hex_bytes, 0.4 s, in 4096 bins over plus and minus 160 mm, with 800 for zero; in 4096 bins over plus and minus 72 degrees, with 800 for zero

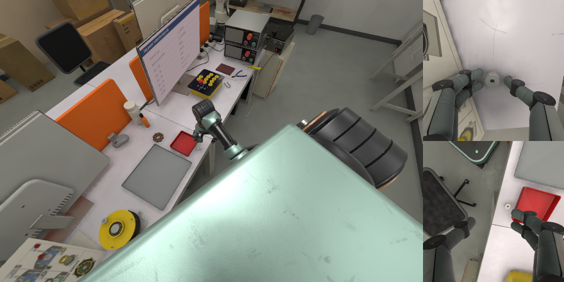R -30 688 398, 0 100 1, -98 0 20, 58, tips 0 -38 145, 12 37 146, -12 37 147. L -579 868 -366, -2 100 2, 77 3 -64, 32, tips 0 25 146, 12 -24 147, -12 -24 147. Base. Camera 887, 0 87 49, 100 0 0

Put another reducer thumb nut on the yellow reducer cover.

800800800800800800897800800800800800800800800800804802806800800800D6E8007A77FF800841801800841801800800800
